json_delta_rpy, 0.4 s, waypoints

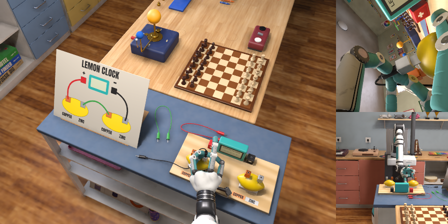R 744 106 124, 93 36 1, -36 93 -6, 8, tips 0 -13 131, 89 -29 145, 4 10 131, -8 9 132, -89 -29 145. Base. Camera 237 17 1008, 55 26 -79, 42 -91 0

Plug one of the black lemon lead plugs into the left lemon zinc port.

{"arm": {"position": {"x": -0.4, "y": 2.0, "z": -9.6}, "rotation": {"roll": 0.1, "pitch": 0.8, "yaw": 0.3}, "grip": 0.00, "thumb": {"thumb_x": 0.0, "thumb_y": 13.3, "thumb_z": -11.2}, "index": {"index_x": -0.4, "index_y": -0.3, "index_z": 0.5}, "middle": {"middle_x": -4.7, "middle_y": -10.6, "middle_z": -9.4}, "ring": {"ring_x": 9.4, "ring_y": -10.4, "ring_z": -10.3}, "little": {"little_x": 0.2, "little_y": 0.1, "little_z": 0.1}}, "base": {"forward": -0.3, "left": 0.3, "turn_left": 0.0}}
